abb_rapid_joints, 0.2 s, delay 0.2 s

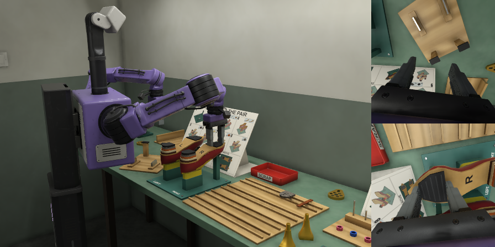R joints 118 29 66 98 -39 -93 -17, 496 -88 176, 1 0 -100, -96 -26 -1, 51. L joints 154 71 41 133 -35 -107 96, 359 260 211, 0 0 -100, -14 99 0, 68. Torso joints 663. Base. Camera -201 -1443 621, 37 90 -23, 92 -39 -3
T_ROB_R: MoveAbsJ [118.1,28.9,65.6,97.5,-39.4,-92.8,-16.7], vmax, fine, tool0;
T_ROB_R: g_MoveTo 50.7;
T_ROB_L: MoveAbsJ [153.7,70.7,41.2,133.4,-34.5,-106.5,95.7], vmax, fine, tool0;
T_ROB_L: g_MoveTo 68.0;
Set_torso [663.3];
Set_base [0.0,0.0,0.0];

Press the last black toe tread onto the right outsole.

T_ROB_R: MoveAbsJ [118.1,28.9,65.5,97.3,-38.8,-92.9,-17.0], vmax, fine, tool0;
T_ROB_R: g_MoveTo 61.7;
